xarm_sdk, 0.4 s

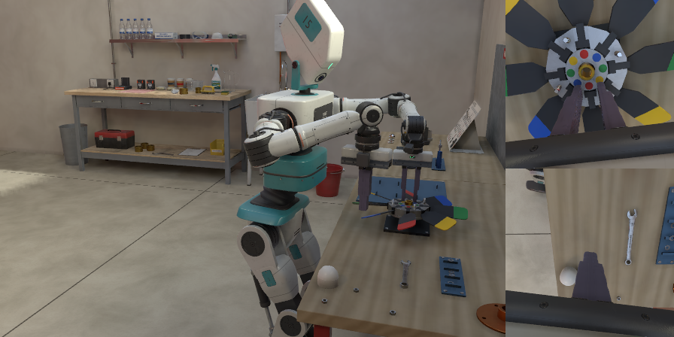R 405 -399 184, 0 0 -100, 100 -1 0, 0. L 462 19 91, 0 0 -100, -99 -15 0, 27. Base. Camera 730 -1723 651, -44 86 -26, 89 45 -1
right.set_servo_cartesian([405.4, -399.0, 184.1, -179.7, 0.1, 89.3])
right.set_gripper_position(0)
left.set_servo_cartesian([461.9, 19.4, 91.0, 179.9, 0.1, -81.4])
left.set_gripper_position(179)
base.move(0.0, 0.0, 0.0)

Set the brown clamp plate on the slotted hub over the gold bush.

right.set_servo_cartesian([405.3, -399.0, 184.3, -179.8, 0.1, 89.3])
right.set_gripper_position(3)
left.set_servo_cartesian([443.4, 87.8, 135.2, 180.0, 0.1, -81.4])
